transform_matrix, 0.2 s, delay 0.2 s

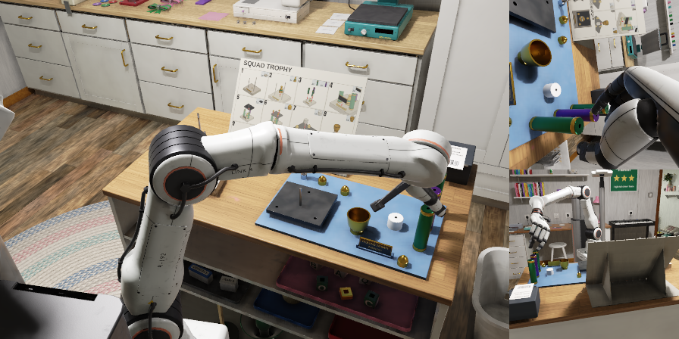R 430 -545 947, 21 -52 -83, 93 37 0, 35, tips 21 27 177, 21 106 178, 9 62 105, -14 57 93, -30 56 84. Base. Camera -438 -347 1650, 78 19 -59, 20 -98 -5
matrix: -0.306 0.929 0.207 0.430 0.773 0.369 -0.517 -0.545 -0.556 0.002 -0.831 0.947; gripper: 0.035; thumb: 0.021 0.027 0.177; index: 0.021 0.106 0.178; middle: 0.009 0.062 0.105; ring: -0.014 0.057 0.093; little: -0.030 0.056 0.084
base: 0.000 0.000 0.000

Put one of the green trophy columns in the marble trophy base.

matrix: -0.306 0.929 0.207 0.430 0.773 0.369 -0.516 -0.543 -0.556 0.002 -0.831 0.942; gripper: 0.034; thumb: 0.021 0.030 0.177; index: 0.021 0.104 0.178
